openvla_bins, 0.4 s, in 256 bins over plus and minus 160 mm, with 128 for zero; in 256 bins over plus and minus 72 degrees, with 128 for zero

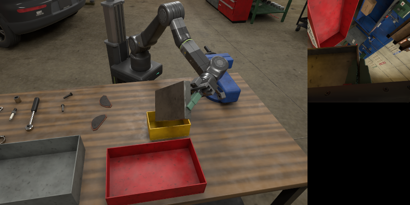R 127 15 752, -58 70 -41, 48 -12 -87, 4. Camera 738, 0 -75 -66

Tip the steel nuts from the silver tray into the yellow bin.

145 130 137 123 120 137 0
